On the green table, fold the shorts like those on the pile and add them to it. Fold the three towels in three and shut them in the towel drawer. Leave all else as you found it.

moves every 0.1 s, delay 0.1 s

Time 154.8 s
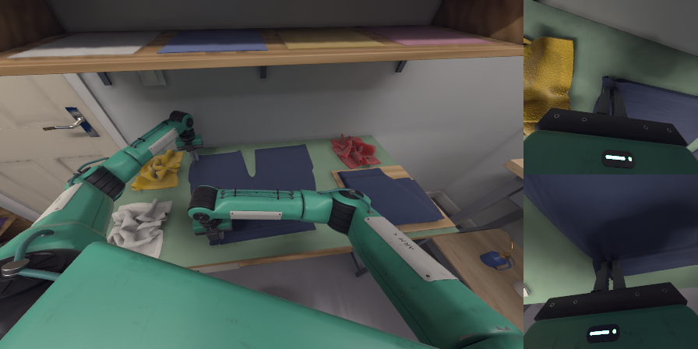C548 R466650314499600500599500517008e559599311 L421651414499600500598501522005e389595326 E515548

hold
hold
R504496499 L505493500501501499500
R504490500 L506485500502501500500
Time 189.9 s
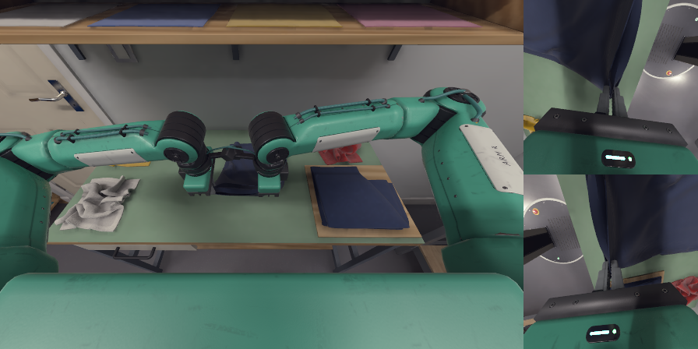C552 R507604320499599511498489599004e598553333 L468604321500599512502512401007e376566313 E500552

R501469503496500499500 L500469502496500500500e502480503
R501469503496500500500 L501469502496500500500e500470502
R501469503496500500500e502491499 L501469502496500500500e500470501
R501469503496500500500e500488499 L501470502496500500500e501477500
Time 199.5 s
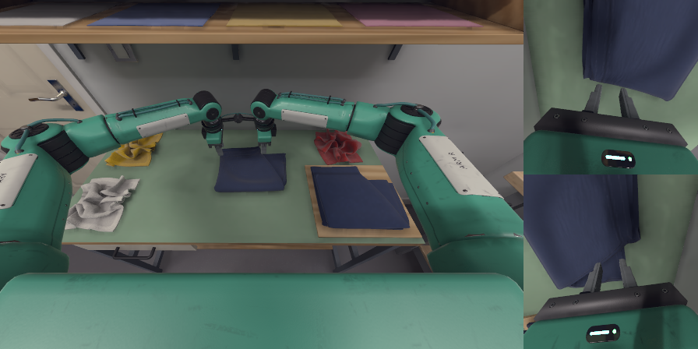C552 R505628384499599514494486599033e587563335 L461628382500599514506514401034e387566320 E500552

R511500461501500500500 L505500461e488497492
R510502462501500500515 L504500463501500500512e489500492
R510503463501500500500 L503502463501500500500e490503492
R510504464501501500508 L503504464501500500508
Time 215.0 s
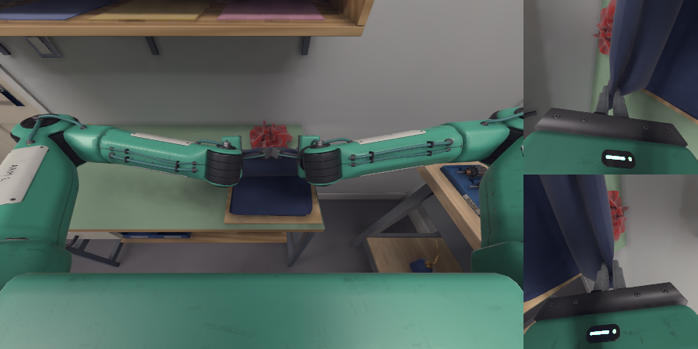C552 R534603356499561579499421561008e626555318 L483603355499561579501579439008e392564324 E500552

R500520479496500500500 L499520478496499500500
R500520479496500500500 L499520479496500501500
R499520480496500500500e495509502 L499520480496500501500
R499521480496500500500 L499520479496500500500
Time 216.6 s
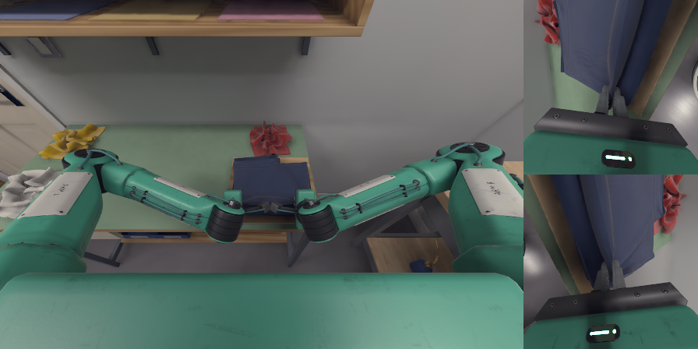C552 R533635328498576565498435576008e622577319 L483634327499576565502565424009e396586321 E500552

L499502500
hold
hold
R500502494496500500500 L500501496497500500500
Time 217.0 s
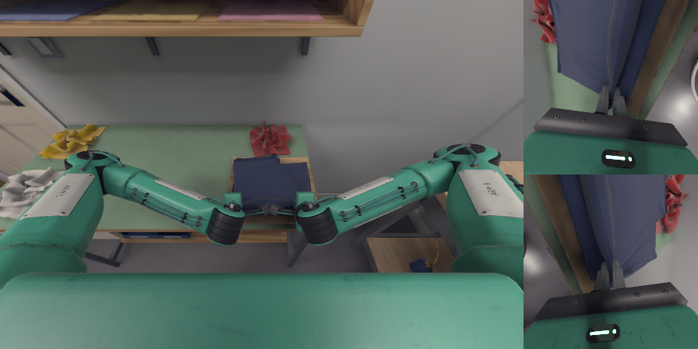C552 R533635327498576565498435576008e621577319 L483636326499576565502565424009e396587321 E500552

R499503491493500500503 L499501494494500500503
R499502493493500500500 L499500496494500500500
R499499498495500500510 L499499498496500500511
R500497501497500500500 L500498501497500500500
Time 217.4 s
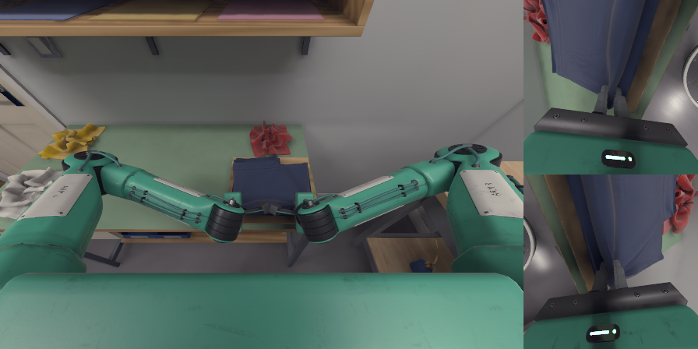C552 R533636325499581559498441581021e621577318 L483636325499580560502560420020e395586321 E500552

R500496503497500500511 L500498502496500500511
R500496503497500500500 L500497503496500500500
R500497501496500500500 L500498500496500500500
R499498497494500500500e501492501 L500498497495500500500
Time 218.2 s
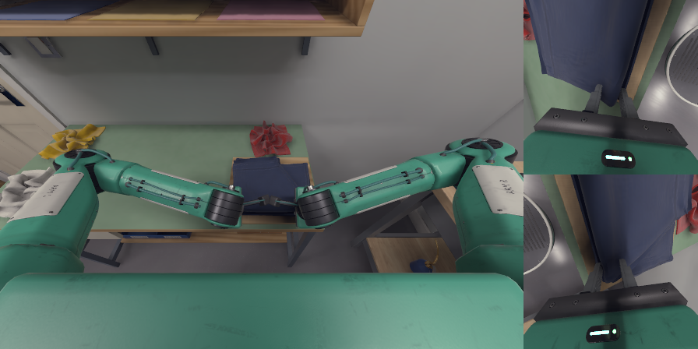C552 R533635322499589545498455589033e623573318 L483635322499589545502545411033e393584320 E500552

R499498482491500499500 L500498482491500500500
R499498485490500499500 L500498485491500500500e497497501
R499497489491500500503 L499497489490500500503
R500492495492500500500 L500492495491500499500
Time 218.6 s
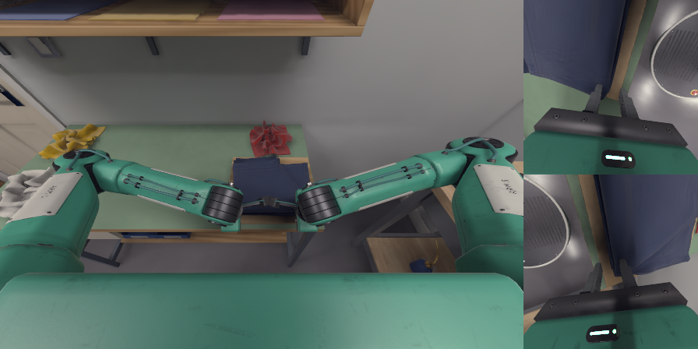C552 R533634316500595532498468595033e623573319 L483634316499595533502533406033e393584320 E500552

R500487500492500500500 L500487500492500499500
R500480506493500500500 L500480506493500500500
R500474510493500500503 L500474510493500500503
R501469514493500500500 L500470514493500500500
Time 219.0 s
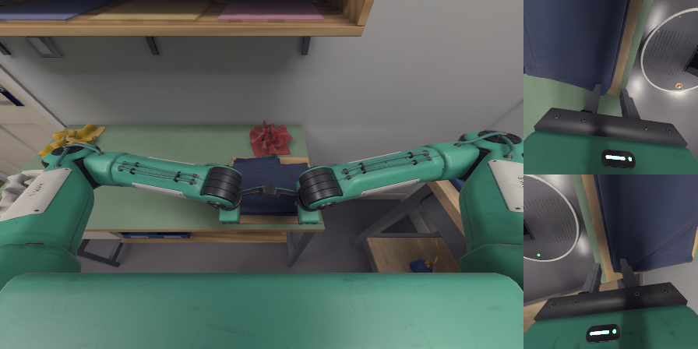C552 R533627317500598522498478598039e624568318 L483627317500598521502521402039e392581321 E500552

R500469516493500500500e503476500 L500469516494500500500
R500479511 L500479510496500500500
R500492503 L500492503
hold
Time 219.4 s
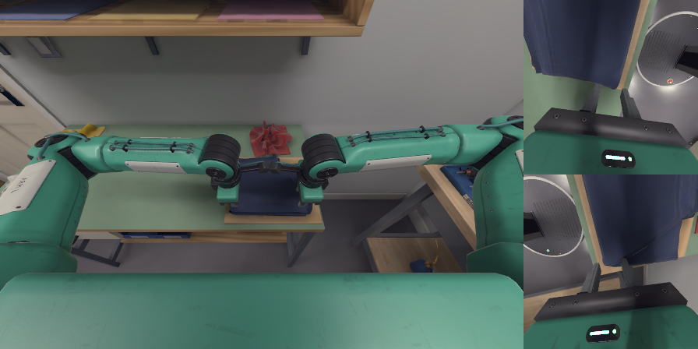C552 R533617322500599514498486599039e626559318 L483617322500599513502513401039e391573322 E500552

hold
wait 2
R500500499 L500500499
R500501499 L500501499
hold
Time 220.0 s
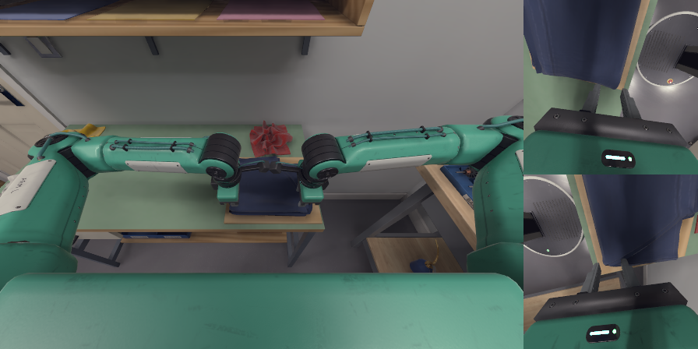C552 R533618322500599514498486599039e626559318 L483617322500599514502514401039e391573322 E500552

hold
hold
R500499520 L503499519500499500500
R499499540499500500500 L507499539499498500500
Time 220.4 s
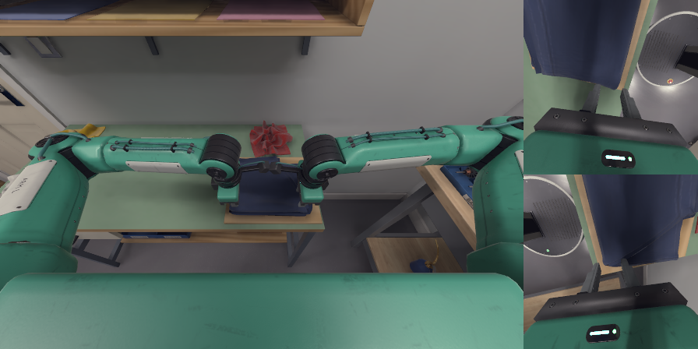C552 R533618323500599514498486599039e626560318 L483618323500599514502514401039e391574322 E500552

R500500548 L509500547499497500500
R500500546499499500500 L509500545499497500500
R500499543 L508499542499497500500
R499499542500499500497 L507499541499497499497
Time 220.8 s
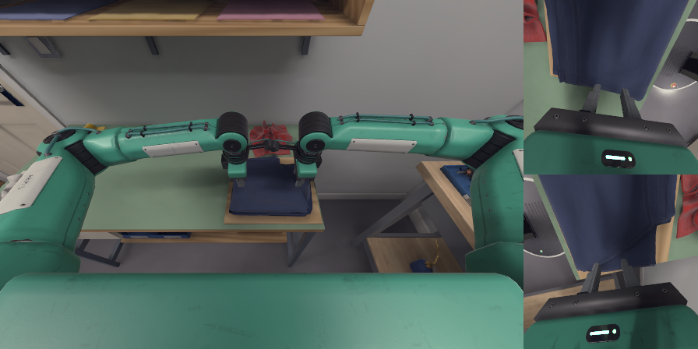C552 R533618343500599512497488599039e625559319 L487618342499599511506511401039e394573324 E500552

R499500541500499500500e491497507 L507500540499497499500
R499500539499499500500 L507500538500497500500e515495508
R500499538 L507500537500497500500
R500499535500499500500 L507499535500498500500
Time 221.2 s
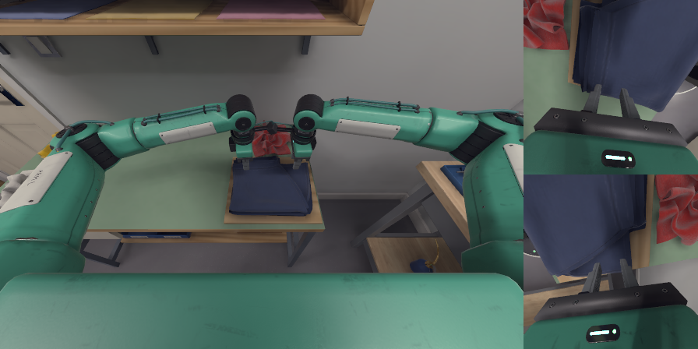C552 R533618361500599510496490599036e621558322 L490618360499600509511510401036e400571327 E500552

R499500533500499500500 L506500533499497499500
R499500533500499500500 L505500532499497499500
R499500531500499500500 L505501531499497500500
R500501529500499500500 L505501530500497500500
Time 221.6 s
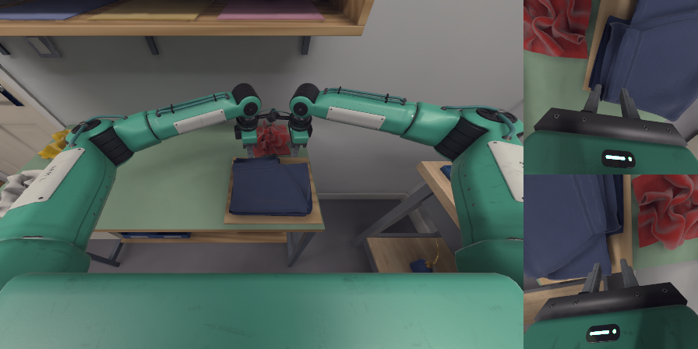C552 R532619375500600509494491599036e615559325 L492619374499600507515507401036e407571330 E500552

R500504527 L505504527499498500500
R500507526 L504507525499498499500
R499511524500499500500 L504512524499498499500
R499516523e482506508 L503516523498498500500
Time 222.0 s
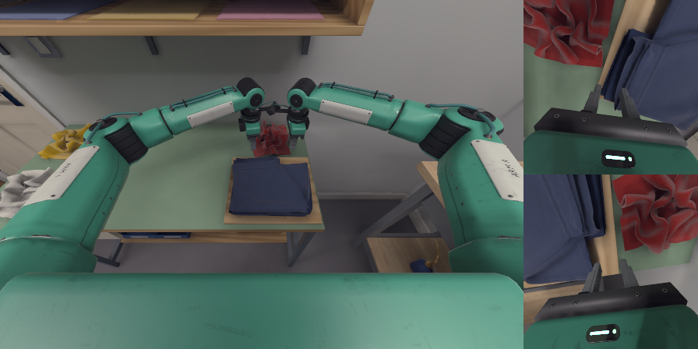C552 R532621387499600508493492599036e609561328 L494621386499600505518505402036e415571332 E500552

R500520522 L503520521498498500500
R500523521 L503523521498498499500
R500524518 L503525519
R499523516501499500500 L502524516499499500500
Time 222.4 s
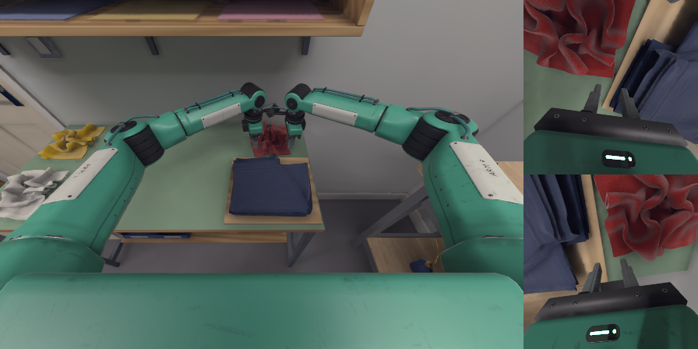C552 R532631397499600508493492599036e603564330 L495631396500600501521501402036e424574334 E500552

R500515510 L501515509
hold
hold
hold
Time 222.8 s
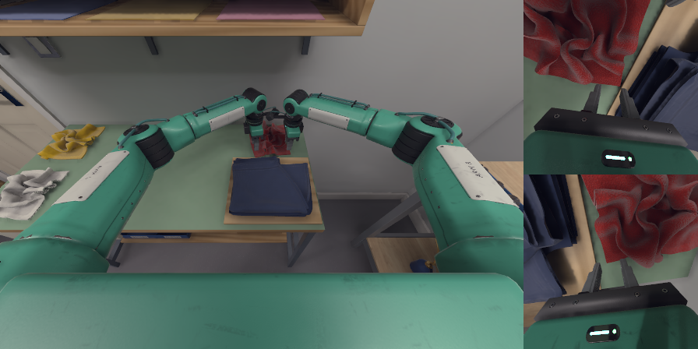C552 R532637400499600508492492599036e599568331 L496636399500600500522500402036e429577334 E500552

hold
hold
hold
R499498499 L500498499
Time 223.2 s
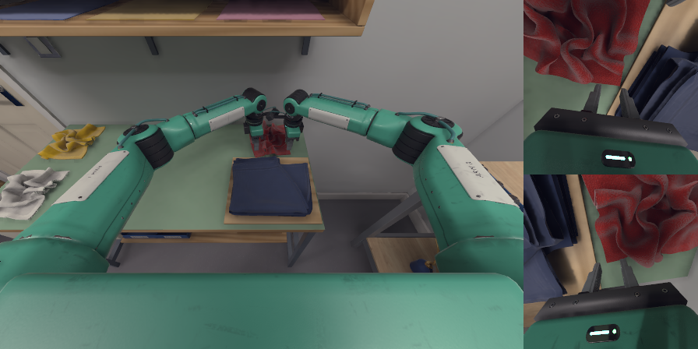C552 R532636401499600509492491599036e599568331 L496636400500600500522500402036e429577334 E500552

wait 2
R500499499
hold
R500504499 L500504500e506499501
R501512500501500500500 L501512502
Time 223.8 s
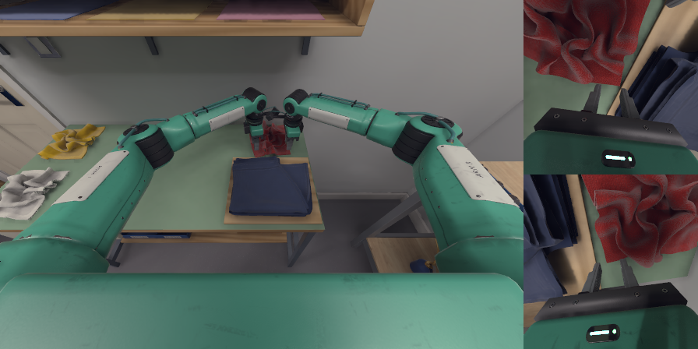C552 R532636401499600509492491599036e599568331 L496636400500600500522500402036e429577334 E500552

R501518501 L502518503
R501520502501500500500 L502521503
R500517501 L501518502
R500513499501500500500 L500512500
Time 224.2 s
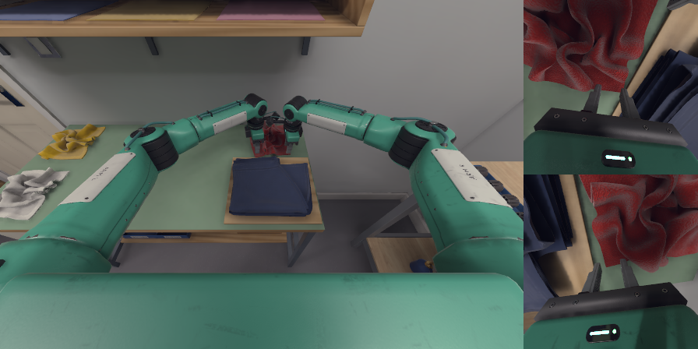C552 R532643402499600510492490599036e598572331 L497643401500600500522500402036e432579334 E500552

R500509499 L500507499
R500508499 L499507499
R499506499500500500494 L499506499500500500494
R499503500501500500500 L499503500
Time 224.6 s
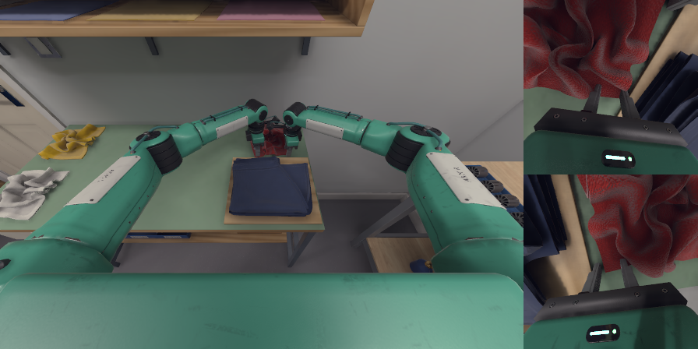C552 R533648402499599510492490599036e597574331 L497648402500600500522500402036e434581333 E500552

R499501502501500500493 L499503501500500500490
R499501503501500500500 L499502502500500500490
R499501503501500500495 L499502502500500500495
R500501503502500500500 L499502502
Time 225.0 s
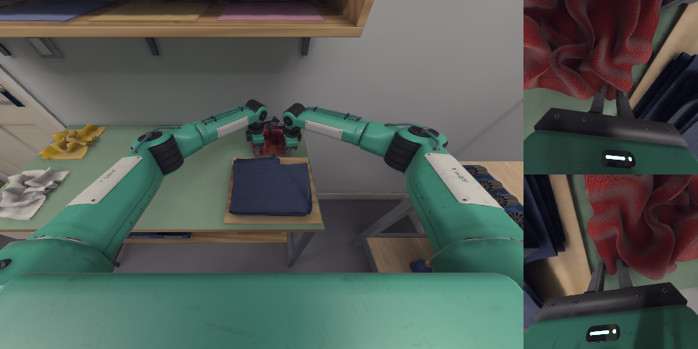C552 R532649403499599511492489599023e597575331 L497648403500600500521500402021e435581334 E500552

R500501502502500500495e498499501 L499502501500500500495
R500501502e497498502 L499502502
R500501502501500500496 L499502502500499500496
R500501503
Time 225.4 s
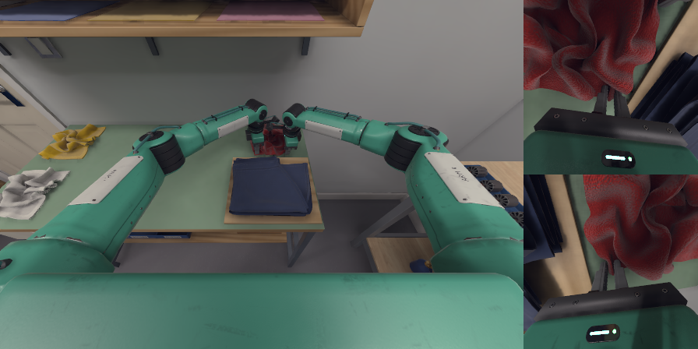C552 R532649404499599513492487599013e597574332 L497648404500600500521500402013e436581334 E500552

R500500503501501500497 L498502502500500500497
R499501503 L498502503
R499501502501500500500 L498502503
R500501502502500500500 L498502503
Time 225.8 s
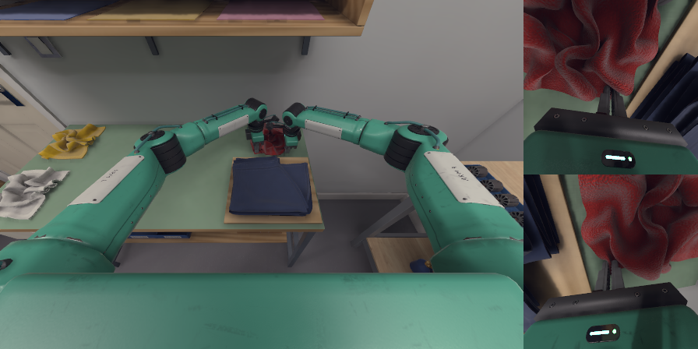C552 R532649405499599514492486599005e596574332 L497648405500600500522500402005e437581334 E500552

R500501502
R500501502 L498502501501500500490
hold
hold
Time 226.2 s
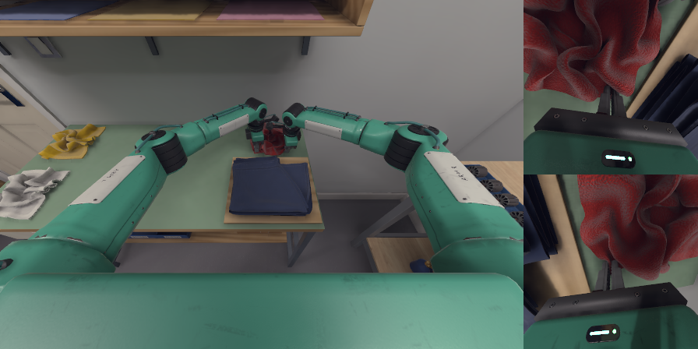C552 R532649405499599515492485598005e596574332 L497648405500600500522500402004e437581334 E500552

hold
R500490501504500500500 L497492501505501501500
R501479501507501501500 L495481502509503502500
R500472500509502501500 L494473500511504502500e477485501
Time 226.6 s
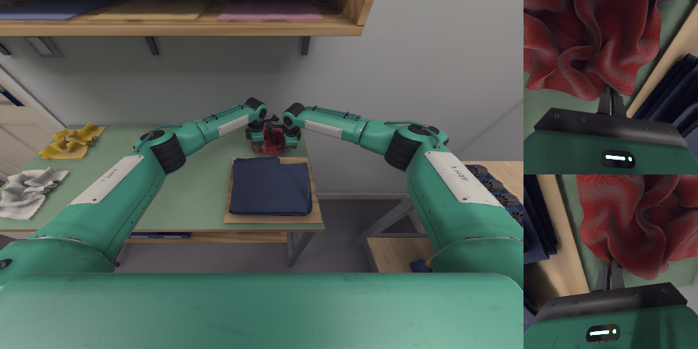C552 R532647405499598517492483598005e597573331 L496647405499600503521503402004e435580334 E500552

R500470498509502500500 L494470498512504501500
R500469499509501500500 L493470498512504502500
R501471500509501500500 L493471499512504502500
R500471500511501501500 L493471501513503501500
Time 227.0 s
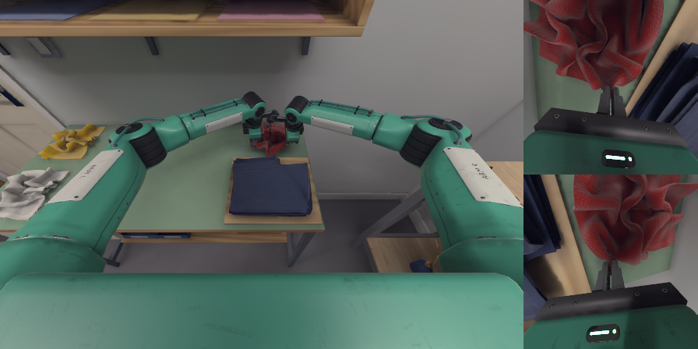C552 R533636406499595530495470595005e604568330 L494635405497598520515520403004e424575334 E500552

R500469500513501501500e511486497 L492470501515503501500
R500468500514501500500 L491469500516503501500
R501467500514501500500 L489468499516503501500
R500468499513501501500 L488468499516503501500e479485496
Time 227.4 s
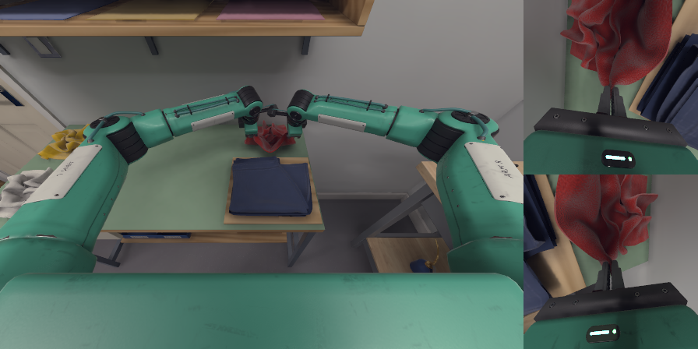C552 R533623406499588547496453588005e610562327 L491623406497592540510540409004e414569332 E500552

R500467500514501500500 L488467500516502502500
R500467499514500500500 L487466500516502501500
R500466499514500500500 L486466499516503501500
R500465499514501500500 L486465499516503501500
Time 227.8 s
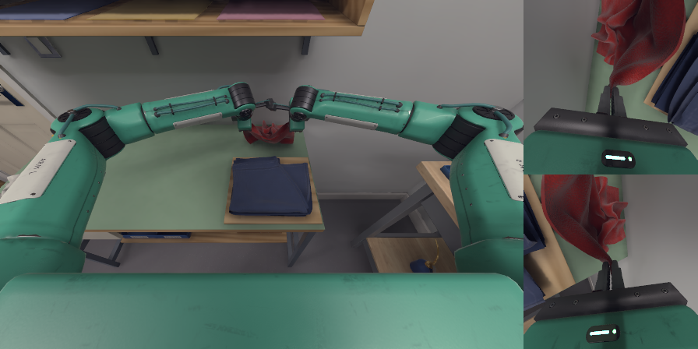C552 R533609406498577563498437577005e615558325 L486609406497580560506560420004e404563330 E500552

R500465498514501500500e506490497 L485465498515502501500
R501464498513501500500 L484464498516502501500
R500465498513501501500 L484465498515502501500
R499478498 L490478498509502501500
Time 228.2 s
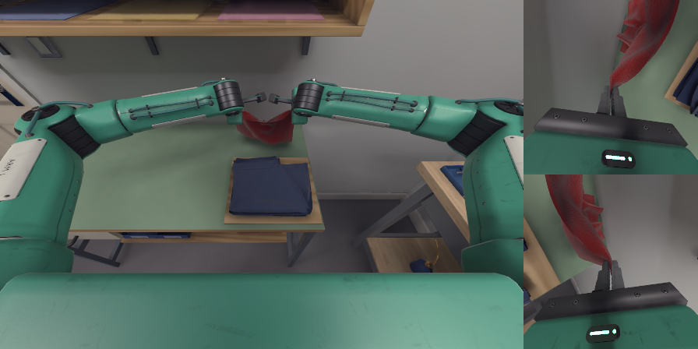C552 R533594406499563577499422563005e618553323 L479594405499564577502577436004e394559326 E500552

R500492499503500500500
hold
L501500500501500500500
L500499499
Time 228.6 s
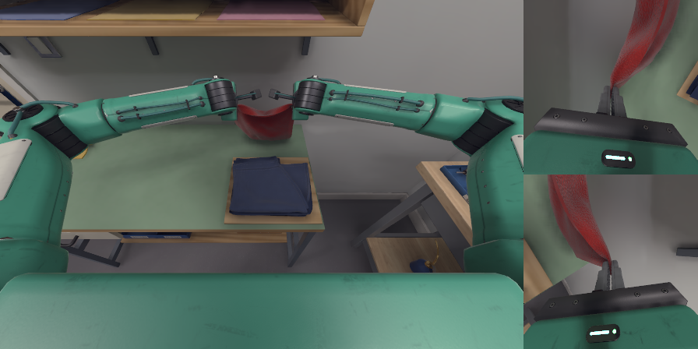C552 R533589406499558582499418557005e619553323 L477589405499558581501581442004e391558324 E500552

hold
hold
hold
hold
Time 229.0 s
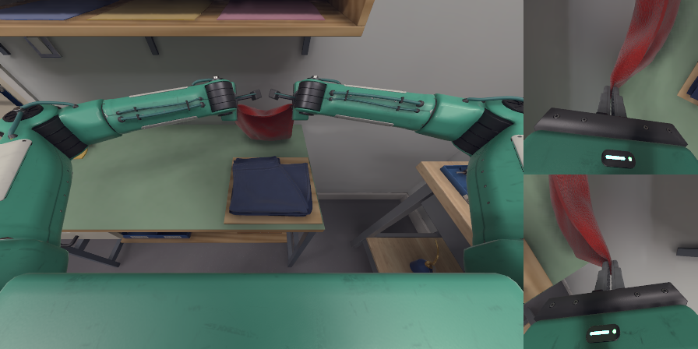C552 R533589406499557582499418557005e619553323 L477589405500558582501582442004e391558324 E500552

hold
hold
hold
hold
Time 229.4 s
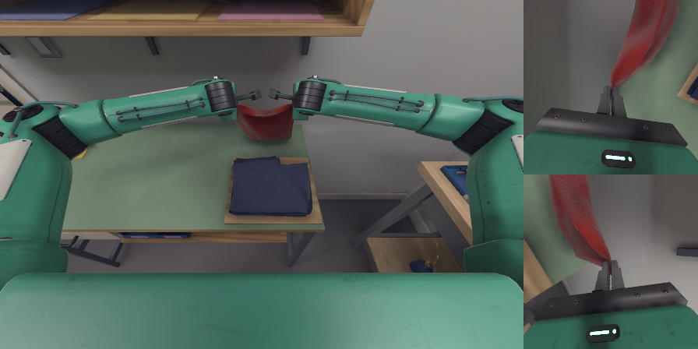C552 R533589406499558582499418558005e619553323 L477589405500558582501582442004e391558324 E500552

hold
hold
R501488495504500500500 L498488495505500500500
R502477491508500500500 L497477491508500500500e495493497
R503471488509500500500 L496471489509500500500e492488496
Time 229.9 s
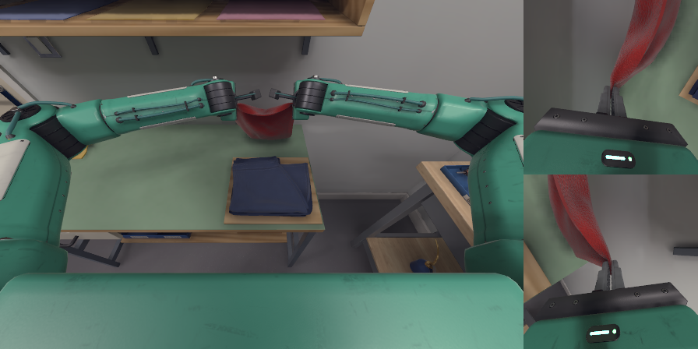C552 R534586405499555584499416555005e619552322 L476586404500554584501584446004e390558323 E500552

R502473488509500500500 L496472490509500501500e494492497
R503474490509500500500 L496473490510500500500e494494496
R502473491509500500500 L496473491510500500500e494494496
R502473490509500500500 L496473490509500500500
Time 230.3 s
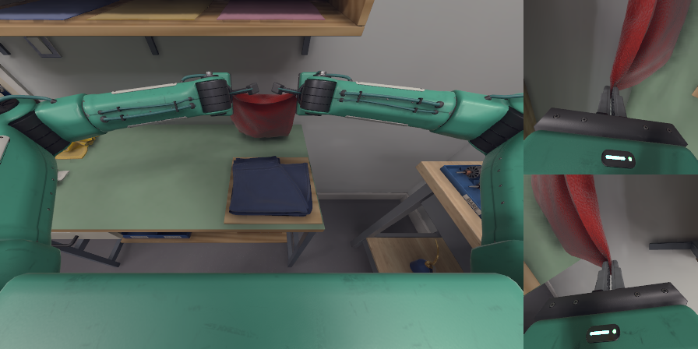C552 R535575401499543590500410543005e623549320 L475575400500543590500590457004e387553321 E500552

R502474490509500500500 L496473490508499500500
R502483493e501493498 L497483493506499500500
Re499496500
R500499499
